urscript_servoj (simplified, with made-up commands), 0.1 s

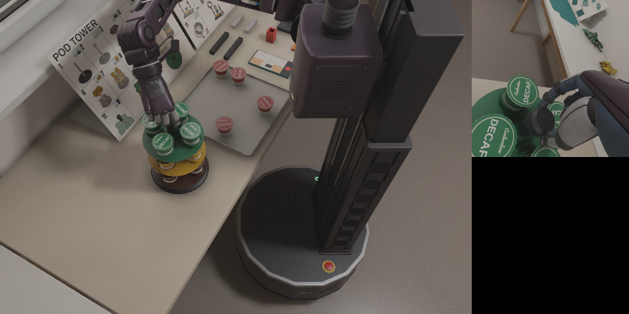R joints 99 19 -90 93 123 -64 -44, 416 89 225, -1 -1 -100, -39 92 0, 12, tips 2 22 105, 24 55 105, 6 38 59, -8 35 52, -18 34 47. Torso joints 594. Base. Camera 261 708 999, 0 -55 -83, -100 0 0
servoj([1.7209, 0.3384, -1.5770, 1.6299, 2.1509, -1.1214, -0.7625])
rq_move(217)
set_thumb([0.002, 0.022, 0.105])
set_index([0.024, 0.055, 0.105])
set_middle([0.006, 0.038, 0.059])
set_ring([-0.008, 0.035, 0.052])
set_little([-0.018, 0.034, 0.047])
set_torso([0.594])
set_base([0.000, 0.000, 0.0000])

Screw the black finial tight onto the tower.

servoj([1.7209, 0.3402, -1.5777, 1.6319, 2.1497, -1.1210, -0.7618])
rq_move(255)
set_thumb([0.016, 0.036, 0.101])
set_index([0.017, 0.041, 0.100])
set_ring([-0.009, 0.035, 0.051])
set_base([0.000, 0.000, -0.0003])
